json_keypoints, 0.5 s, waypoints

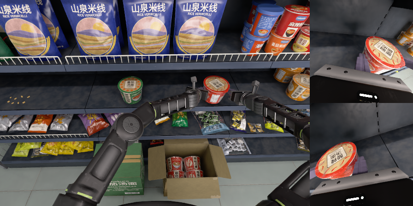R 741 -445 86, 87 14 -48, 9 -99 -12, 0. L 753 -292 86, 75 -46 -48, -46 -88 12, 0. Camera 53 -5 755, 67 -1 -74, -2 -100 0
{"right": {"points": [636.3, -461.6, 143.2, 739.6, -435.0, 87.3, 741.4, -454.8, 84.9]}, "left": {"points": [663.1, -236.8, 143.1, 748.5, -300.4, 86.9, 757.7, -282.8, 84.4]}}

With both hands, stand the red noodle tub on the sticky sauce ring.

{"right": {"points": [650.9, -384.3, 143.5, 753.4, -355.0, 87.3, 755.7, -375.0, 84.9]}, "left": {"points": [667.8, -170.4, 141.9, 758.2, -227.0, 86.0, 765.9, -208.7, 83.5]}}
